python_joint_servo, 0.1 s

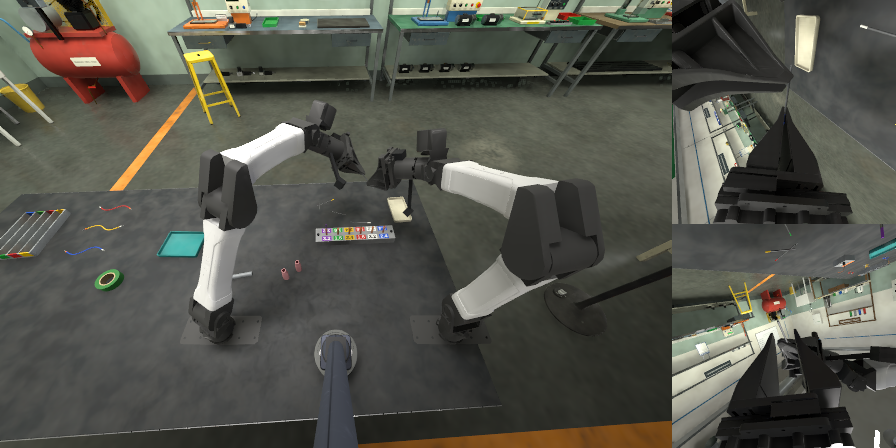R joints 11 -1 117 5 47 -16, 449 -113 169, 48 79 -38, -82 56 11, 26. L joints 30 37 61 35 56 42, 477 -83 183, 25 -79 -57, 17 61 -77, 1. Head 0 52. Camera -85 0 638, 62 0 -79, 0 -100 0
right.servo_j([0.198, -0.012, 2.049, 0.079, 0.827, -0.276])
right.gripper.move(0.026)
left.servo_j([0.531, 0.643, 1.064, 0.611, 0.985, 0.740])
left.gripper.move(0.001)
head.move(-0.001, 0.908)

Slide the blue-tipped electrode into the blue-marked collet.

right.servo_j([0.181, -0.031, 2.061, 0.086, 0.819, -0.280])
left.servo_j([0.531, 0.644, 1.056, 0.618, 0.991, 0.734])
left.gripper.move(0.000)
head.move(-0.001, 0.906)
